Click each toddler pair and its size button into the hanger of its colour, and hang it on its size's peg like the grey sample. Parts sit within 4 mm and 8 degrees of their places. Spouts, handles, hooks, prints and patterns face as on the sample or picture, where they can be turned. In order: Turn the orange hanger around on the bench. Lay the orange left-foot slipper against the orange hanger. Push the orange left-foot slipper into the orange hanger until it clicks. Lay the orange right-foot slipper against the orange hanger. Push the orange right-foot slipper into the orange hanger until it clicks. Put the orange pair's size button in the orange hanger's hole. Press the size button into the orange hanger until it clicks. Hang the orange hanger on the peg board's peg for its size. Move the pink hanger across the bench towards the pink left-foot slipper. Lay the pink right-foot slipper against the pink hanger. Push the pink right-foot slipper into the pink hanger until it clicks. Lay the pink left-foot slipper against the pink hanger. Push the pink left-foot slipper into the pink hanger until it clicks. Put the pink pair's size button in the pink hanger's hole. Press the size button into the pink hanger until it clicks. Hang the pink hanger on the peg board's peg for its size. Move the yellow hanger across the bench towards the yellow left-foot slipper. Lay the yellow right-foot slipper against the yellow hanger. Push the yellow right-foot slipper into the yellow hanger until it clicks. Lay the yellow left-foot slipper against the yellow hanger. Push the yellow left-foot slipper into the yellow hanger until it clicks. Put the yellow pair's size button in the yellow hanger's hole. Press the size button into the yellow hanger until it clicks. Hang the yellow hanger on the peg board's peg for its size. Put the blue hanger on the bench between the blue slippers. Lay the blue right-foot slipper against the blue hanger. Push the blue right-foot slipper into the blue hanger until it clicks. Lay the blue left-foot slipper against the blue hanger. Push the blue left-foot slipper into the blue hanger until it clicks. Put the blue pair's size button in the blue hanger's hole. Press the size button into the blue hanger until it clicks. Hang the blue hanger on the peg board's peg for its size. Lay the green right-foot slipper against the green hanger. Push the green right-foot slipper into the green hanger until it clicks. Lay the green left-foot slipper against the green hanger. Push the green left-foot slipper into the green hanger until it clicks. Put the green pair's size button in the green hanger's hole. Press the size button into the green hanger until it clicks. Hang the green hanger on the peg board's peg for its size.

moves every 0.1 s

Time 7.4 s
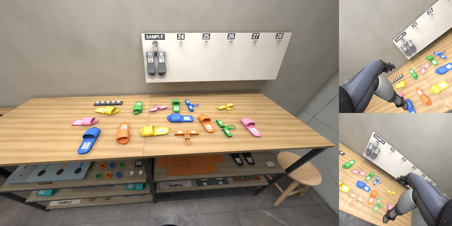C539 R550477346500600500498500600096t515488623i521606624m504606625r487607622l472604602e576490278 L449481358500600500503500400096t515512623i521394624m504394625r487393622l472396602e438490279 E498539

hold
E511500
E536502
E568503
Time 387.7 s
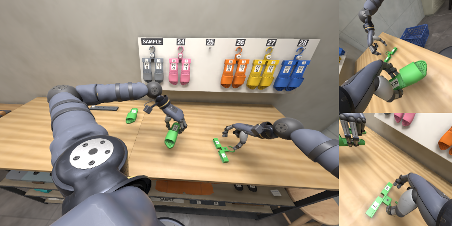C540 R575615332473596494476500597062t515508624i523585625m506585625r490540566l479539560e609561234 L509608344499600500408500538040t515481624i524426625m506426625r490457556l478459551e412555334 E548540

L537509496500536499500
L537509495500536499500
L538510495500536500500e561511528
L539510495501535500500e565509523
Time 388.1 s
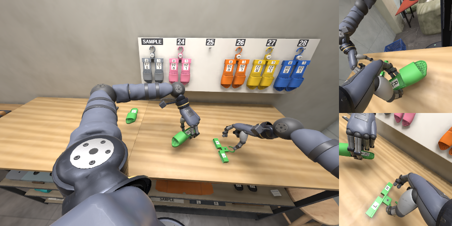C540 R575616332474596494476500597062t515508624i523585625m506585625r490540566l479539560e609561234 L525613342500600499441500581040t515481624i524426625m506426625r490457556l478459551e437561349 E548540

L540509496501533500500e567508517
L538509495500529500500
L534509495500524500500
L526507496501517500500
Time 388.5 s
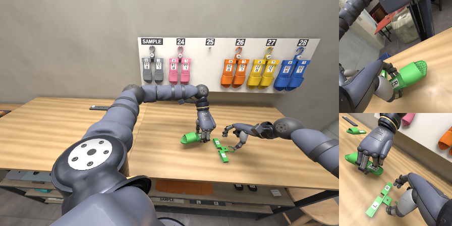C540 R575615332473596494476500597062t515508624i523585625m506585625r490540566l479539560e609561234 L541617340500600500482500598040t515481624i524426625m506426625r490457556l478459551e464565354 E548540

L518504498501511499500
L509502499500506499500
hold
hold
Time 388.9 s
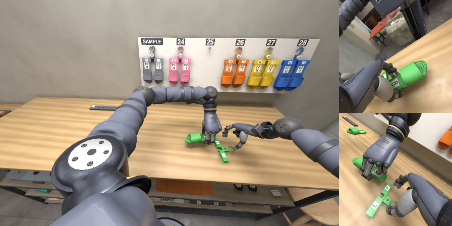C540 R575615332473596494476500597062t515508624i523585625m506585625r490540566l479539560e609561234 L546618340500600500493500600040t515481624i524426625m506426625r490457556l478459551e472566353 E548540

hold
R501510500 L500510499501499501500
R502521500 L501520498
R502528500500501500500 L502524497500499501500
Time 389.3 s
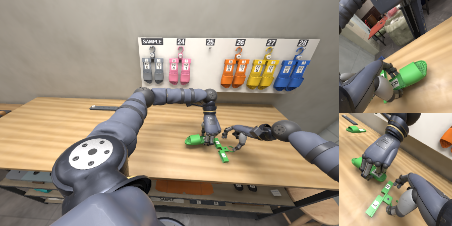C540 R575620332473596494476500597062t515508624i523585625m506585625r490540566l479539560e609564235 L547622340499600501492499600040t515481624i524426625m506426625r490457556l478459551e472567353 E548540

R501528500 L503523496500499501500
R500522500 L504516497
R499514499 L504508498
R498507499 L506502499
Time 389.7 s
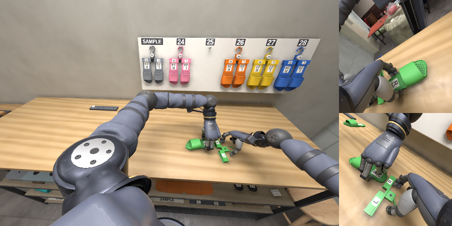C540 R575629332473596494477500597062t515508624i523585625m506585625r490540566l479539560e607569235 L548629338498600501491499600042t514482624i524425626m506426625r490457556l478459551e474571352 E548540

L507501499
L507500500
Rm500501501 L507500501e508496500
Re500496501 L508499501e507497499
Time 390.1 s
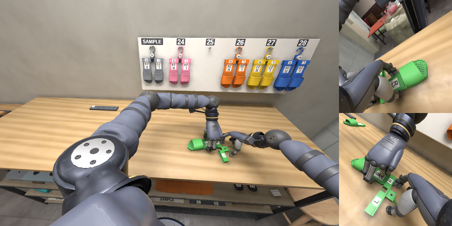C540 R575630332473596494477500597062t515508624i523585625m506585625r490540566l479539560e607569235 L551630338498600501491499600044t514484625i524424626m506425625r490457556l478459551e477570352 E548540

L508499500e508498499
L507501500t502484497e508499499
R500501500 L507500501e507500499
Rm500502500 L504500501e504502499
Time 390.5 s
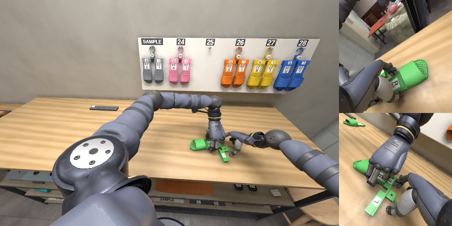C540 R575630332473596494477499597062t515508624i523585625m506585625r490540566l479539560e608569235 L554630338498600501491499600047t515485625i524423626m506424625r490457556l478459551e481570352 E548540

Ri501500500
Ri502500500
hold
Ri502501500 Lt500486498i499507499m500506498
L500500500t500495500i500503500m500503500
L499500500t499500500i499500500m499500500
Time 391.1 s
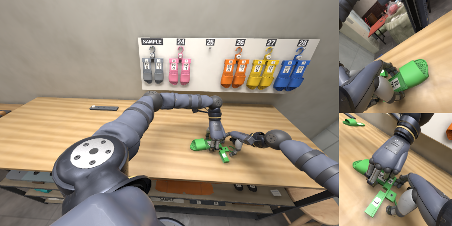C540 R575630332473596494477500597062t515508624i523585625m507585625r490540566l479539560e608569235 L554630339498600501491499600052t516488625i524421626m506422626r490457556l478459551e481571352 E548540

Ri502501501 Lt500501500i500499500m500499500
L500498500t500501500i500498500m500497500
L500492500t500502500i500497500m500496500
Ri501499500 L499485500m500497500
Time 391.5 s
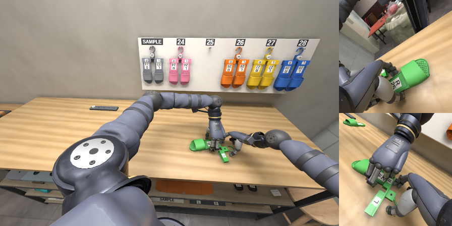C540 R575630332473596494477500597063t515508624i525586626m506585625r490540566l479539560e607569235 L554629338498600501491499600057t516491625i524419626m506419626r490457556l478459551e480570352 E548540

Ri499499499m500501501 L497476501t499500500m500498500r500501502l500501501
L493471501t499499500r500503503l500502505
L479477502t499498500r500501505l500501504
L465486505r500501503e464491504
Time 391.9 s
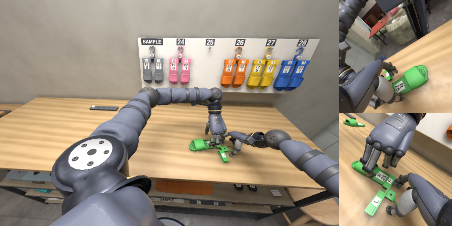C540 R575630332473596494477499597062t515508624i524585625m506585625r490540566l479539560e607569235 L552619339499600501491499600058t516491625i524417626m506417626r490459558l478460554e475566353 E548540

L457493506499500499500r500500502l501501504e459493503
L455499506499501499500r500500502l501501504e456495500
L455504506r500500502l501501504
L458508505r500500502
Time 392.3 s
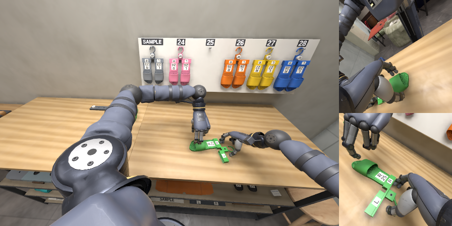C540 R575630332473596494477499597062t515508624i524585625m506585626r490540566l479539560e608569235 L531617342500600501492499600057t515490625i524417626m506417626r490459562l479461558e456564353 E548540

L469518504r500500502
L480527502r500500502
L491527501r500500502
L499521500
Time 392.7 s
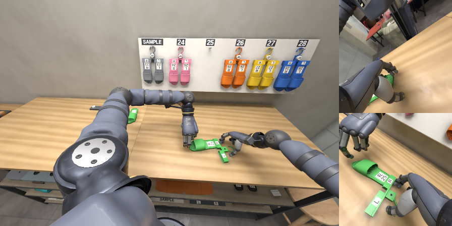C540 R575630332473596494477499597062t515508624i524585625m506585626r490540566l479539560e608569235 L521626343500600500492500600057t515490625i524417626m506417626r490459564l479461560e448567352 E548540

Rm500501500 L505513501
L509506501
L512502501
L513500501
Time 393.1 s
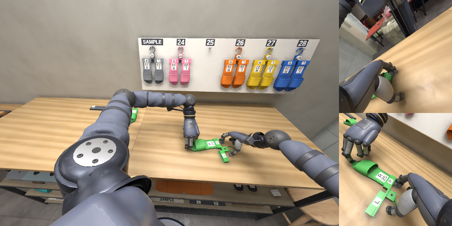C540 R575630332473596494477499597062t515508624i523585625m507586625r490540566l479539560e608569235 L524631343499600500492500600057t515490625i524417626m507417626r490459565l479461560e452569352 E548540

L514500501500500499500m499500500
L516500502
Ri502501501 L518500502m497501499
Ri504501501m500499500 L519500502m497503499e515499502
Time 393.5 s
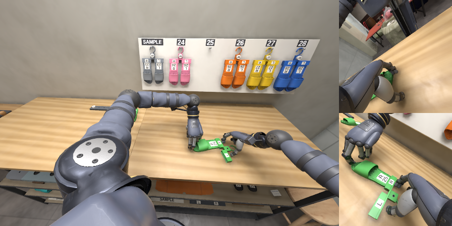C540 R577630333474596495479499598063t515508624i519585625m506586625r490540566l479539560e608569235 L529631343499600499494501600059t515490625i524417626m511414625r490459565l479461560e457570353 E548540

Ri506501501 L520500502
L521500503t499496500i500501500m494504500
Ri508499501 L522500504t499491499i499504499m493508500r500500498l500499498
Rt500502500i508501501 L522499504t499487498i499506499m491513499r500500497l501500497
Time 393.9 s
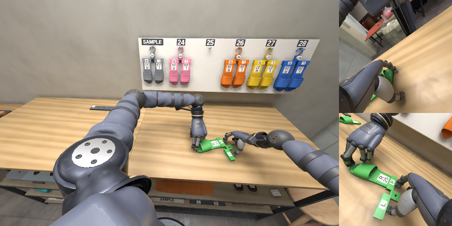C540 R579629333475597496481499598064t514508624i518587625m506586626r490540566l479539560e608568235 L534631344498600500495500600060t517487625i524419626m516406625r490459565l479461559e463570353 E548540

Rt501507500i506498500m501497499r500500499l500500499 L517499503t499489499l501500497
Rt502511500i506495500m501494499r500500497l500500497 L512499502t499492500i500503500r500500497l501499497
Rt504513499i506493500m501493499l501500497 L505499502t499499500i500500501r500500497l501500497
Rt504510500r500500497 L498499502t499503500i500498500m488516500l500500498
